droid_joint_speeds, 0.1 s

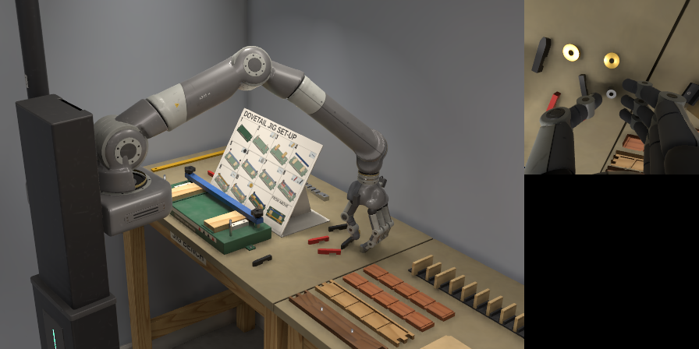R joints 8 64 -28 72 16 60 20, 673 -275 50, 0 0 -100, 19 -98 0, 32, tips 0 -29 176, 30 26 178, 0 27 178, -30 26 178. Torso joints 880. Base. Camera -738 -1483 1053, 59 70 -40, 76 -65 0

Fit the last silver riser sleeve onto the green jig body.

[0.02, 0.13, 0.03, -0.08, 0.05, -0.06, 0.03, 0.79, 0.000, 0.000, 0.000, 0.000, 0.000, 0.000, 0.000, 0.000, 0.000, 0.000, 0.000, 0.000, -0.001, 0.000, 0.000, 0.00]
